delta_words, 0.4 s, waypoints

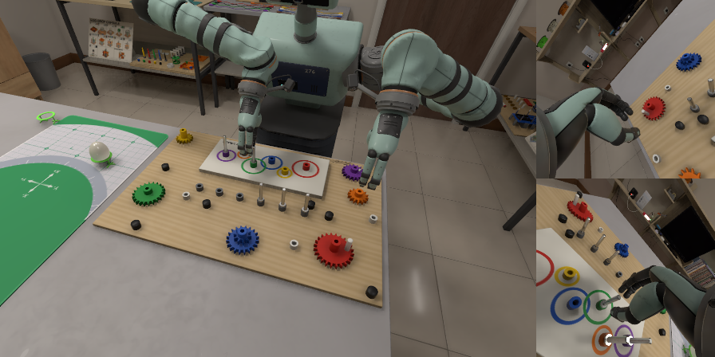R -31 402 553, 0 100 0, -29 0 -96, 26, tips 13 20 104, 20 59 105, 6 59 106. L 189 331 377, 0 100 0, 29 0 96, 22, tips 13 -22 104, 20 -57 105, 5 -56 105. Base. Camera 482, 2 67 74, 100 -3 0

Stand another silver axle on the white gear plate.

R left 146 up 47 near 5 tipaway 0 open 1t500499500i500501500m500500500 L left 139 down 14 away 43 tipaway 0 close 1t500500500i500500500m500500500
